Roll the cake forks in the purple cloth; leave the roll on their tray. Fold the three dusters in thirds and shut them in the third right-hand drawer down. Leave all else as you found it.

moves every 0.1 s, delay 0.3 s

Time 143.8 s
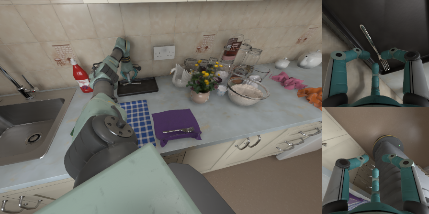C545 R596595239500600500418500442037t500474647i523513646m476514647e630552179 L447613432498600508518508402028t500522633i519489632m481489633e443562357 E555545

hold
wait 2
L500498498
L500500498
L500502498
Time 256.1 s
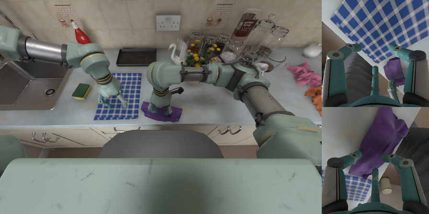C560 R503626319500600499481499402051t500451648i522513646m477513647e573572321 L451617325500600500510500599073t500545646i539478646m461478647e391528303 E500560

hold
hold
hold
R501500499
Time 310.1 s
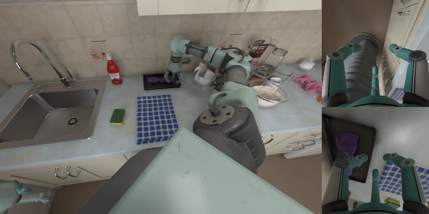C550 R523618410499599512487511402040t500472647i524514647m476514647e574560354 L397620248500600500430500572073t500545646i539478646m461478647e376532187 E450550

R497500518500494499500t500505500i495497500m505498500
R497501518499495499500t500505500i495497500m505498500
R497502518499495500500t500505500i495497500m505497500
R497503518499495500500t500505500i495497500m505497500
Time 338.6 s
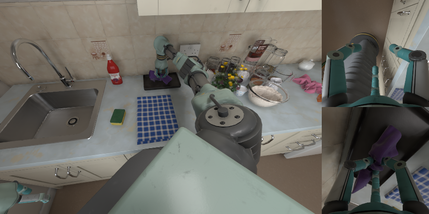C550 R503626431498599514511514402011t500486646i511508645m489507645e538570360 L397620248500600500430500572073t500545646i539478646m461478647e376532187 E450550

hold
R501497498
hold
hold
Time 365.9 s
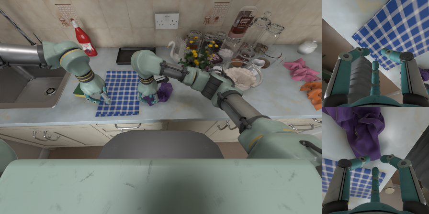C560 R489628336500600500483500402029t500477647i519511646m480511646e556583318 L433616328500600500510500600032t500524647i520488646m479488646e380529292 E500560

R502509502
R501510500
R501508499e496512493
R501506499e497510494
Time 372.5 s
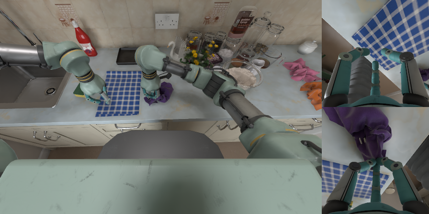C560 R492623341500600500483500402000t500495646i508505647m498504644e557579320 L433617328500600500510500600032t500524647i520488646m479488646e380529292 E500560

R505484505e500492503
R505484505
R504484505
R504483505
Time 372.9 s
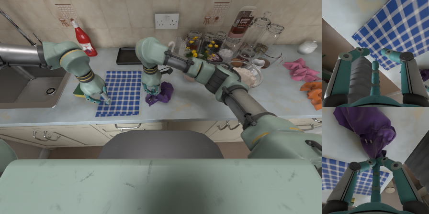C560 R493619343500600500483500402000t500495646i508505647m498504644e559575321 L433617328500600500510500600032t500524647i520488646m479488646e380529292 E500560

R505483505
R506484505
R506484505
R506485505
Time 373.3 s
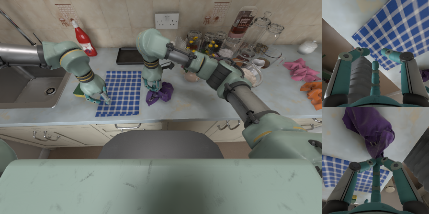C560 R494614345500600500483500402000t500495646i508505647m498504644e559571323 L433616328500600500510500600032t500524647i520488646m479488646e380529292 E500560

R507485505
R507485506
R507485506
R507484506
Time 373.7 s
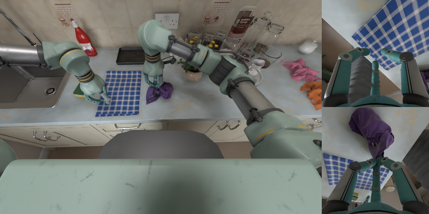C560 R496609347500600500483500402000t500495646i508505647m498504644e560566324 L433616328500600500510500600032t500524647i520488646m479488646e380529292 E500560

R507484506
R507485505
R505487504
R504490503
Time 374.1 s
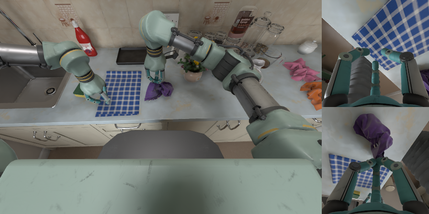C560 R498604350500600500483500402000t500495646i508505647m498504644e562562325 L433616328500600500510500600032t500524647i520488646m479488646e380529292 E500560

R503493501
R502496500
hold
hold
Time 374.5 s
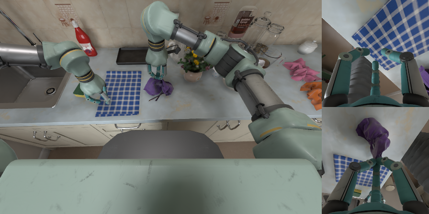C560 R499600352500600500483500402000t500495646i508505647m499504644e562559325 L433616328500600500510500600032t500524647i520488646m479488646e380529292 E500560

hold
hold
hold
hold
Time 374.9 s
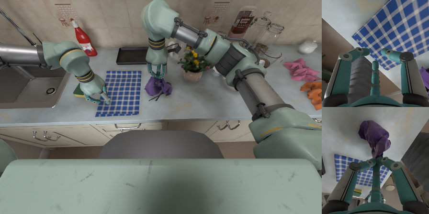C560 R500600352500600500483500402000t500495646i508505647m499504644e562559325 L433616328500600500510500600032t500524647i520488646m479488646e380529292 E500560

hold
hold
hold
hold
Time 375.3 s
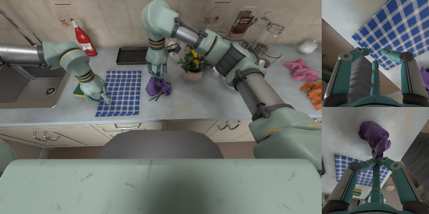C560 R500600352500600500483500402000t500495646i508505647m499504644e562559325 L433616328500600500510500600032t500524647i520488646m479488646e380529292 E500560

hold
hold
hold
hold
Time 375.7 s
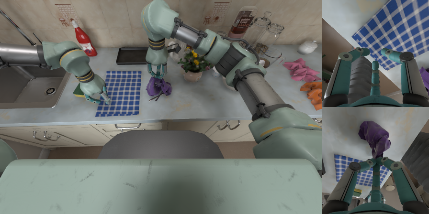C560 R500600352500600500483500402000t500495646i508505647m499504644e562559325 L433616328500600500510500600032t500524647i520488646m479488646e380529292 E500560

hold
hold
hold
hold
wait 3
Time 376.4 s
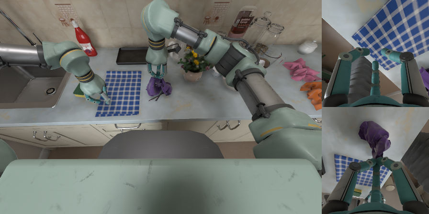C560 R500600352500600500483500402000t500495646i508505647m499504644e562559325 L433616328500600500510500600032t500524647i520488646m479488646e380529292 E500560

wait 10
R501497499
R501495499
R500492499
R499490498
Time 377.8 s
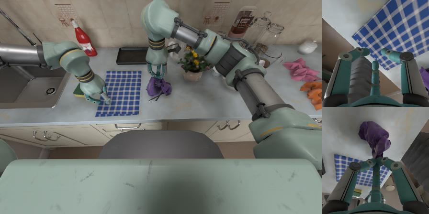C560 R500600352500600500483500402000t500495646i508505647m499504644e562559325 L433616328500600500510500600032t500524647i520488646m479488646e380529292 E500560

R499489498
R499489498
R500489499e494496501
R500489499
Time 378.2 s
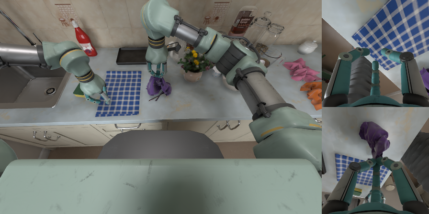C560 R499598352500600500483500402000t500495646i508505647m499504644e562556326 L433616328500600500510500600032t500524647i520488646m479488646e380529292 E500560

R499489498
R499489498
R499489498
R500489498
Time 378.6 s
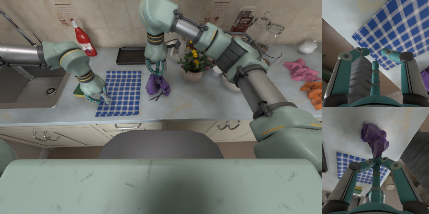C560 R499594352500600500483500402000t500495646i508505647m499504644e561554326 L433617328500600500510500600032t500524647i520488646m479488646e380529292 E500560

R500489497
R500489496
R499489496
R499490497
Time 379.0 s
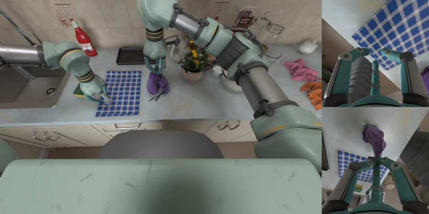C560 R498591352500600500483500402000t500495646i508505647m499504644e561551326 L433617328500600500510500600032t500524647i520488646m479488646e380529292 E500560

R499491497i460477459
R500492498
hold
hold
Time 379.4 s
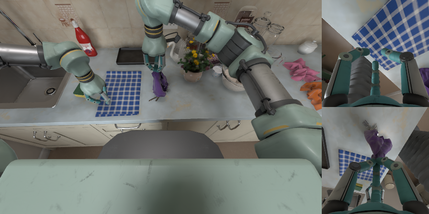C560 R497588351500600500483500402000t500495646i508505647m499504644e560548327 L433617328500600500510500600032t500524647i520488646m479488646e380529292 E500560

hold
hold
hold
hold
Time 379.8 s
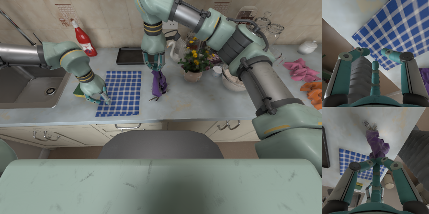C560 R497587351500600500483500402000t500494646i508505647m499504644e560547327 L433617328500600500510500600032t500524647i520488646m479488646e380529292 E500560

hold
hold
hold
hold
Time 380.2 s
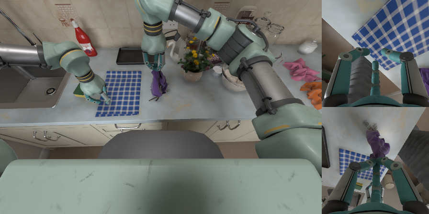C560 R497587351500600500483500402000t500494646i508505647m499504644e560547327 L433617328500600500510500600032t500524647i520488646m479488646e380529292 E500560

hold
hold
hold
hold
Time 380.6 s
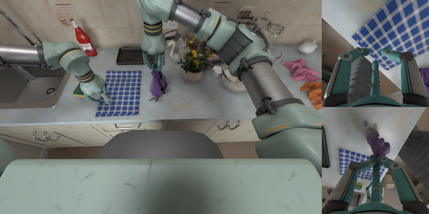C560 R497587351500600500483500402000t500494646i508505647m499504644e560547327 L433617328500600500510500600032t500524647i520488646m479488646e380529292 E500560

hold
hold
hold
hold
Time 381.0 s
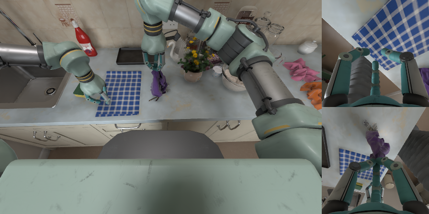C560 R497587351500600500483500402000t500494646i508505647m499504644e560547327 L433617328500600500510500600032t500524647i520488646m479488646e380529292 E500560

hold
hold
Lt500501500i502499500m499500500
L503497500499498498500t500510500i509495500m492495500
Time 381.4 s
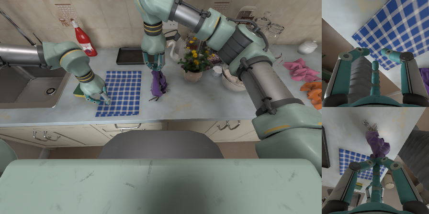C560 R497587351500600500483500402000t500494646i508505647m499504644e560547327 L433617328500600500510500600032t500524647i520488646m479488646e380529292 E500560

L505496502498496495500t500518500i516491500m485491500
L508493504497493491500t500524500i521488500m479488500
L511492506495491489500t500526500i523487500m477487500
L513491507494490487500t500526500i524486500m476486500
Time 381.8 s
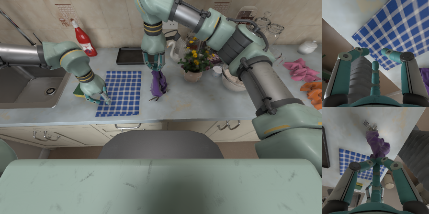C560 R497587351500600500483500402000t500494646i508505647m499504644e560547327 L434616328502600499509500600042t500530647i525485646m475486646e380529291 E500560

L513491507494489487500
L513491507495489486500
L512491507495489486500
L513491507495489486500
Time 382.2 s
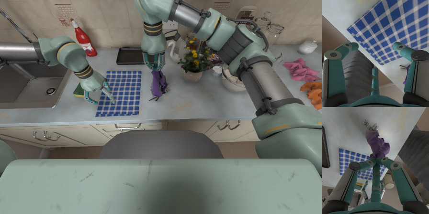C560 R497587351500600500483500402000t500494646i508505647m499504644e560547327 L437614331515599494499506600106t500562647i552470647m448470647e378532290 E500560

L513491506494489486500
L513491506494489487500
L512491507494489487500
L513491507494489487500
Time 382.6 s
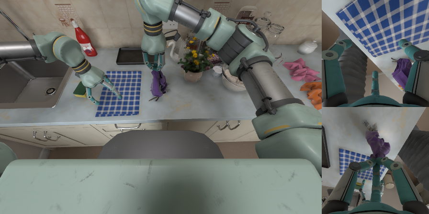C560 R497587351500600500483500402000t500494646i508505647m499504644e560547327 L442611333532594491487513598118t500567647i558466647m442466647e377535289 E500560

L513492507494489486500
L513492506495489486500
L513492506495489486500
L513491506495489487500
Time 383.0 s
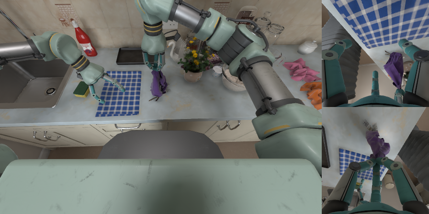C560 R497587351500600500483500402000t500494646i508505647m499504644e560547326 L447608336550586490476525594118t500567647i558466647m442466647e376539288 E500560

L513491506494489486500
L513491506494489486500
L513492506494489486500
L513492506494489487500
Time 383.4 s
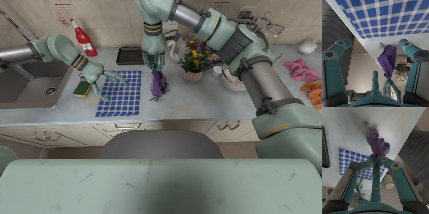C560 R497587351500600500483500402000t500494646i508505647m499504644e560547327 L451606339563577492470534589118t500567647i558466647m442466647e375543287 E500560

L513492506495489487500
L511493505496490489500
L509494503497492491500
hold
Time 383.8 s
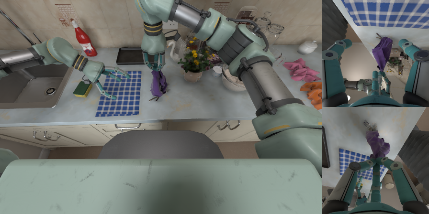C560 R497587351500600500483500402000t500494646i508505647m499504644e560547326 L456603342577564496464547581118t500567647i558466647m442466647e374547286 E500560

hold
L502498499
L502499499500500500500
hold
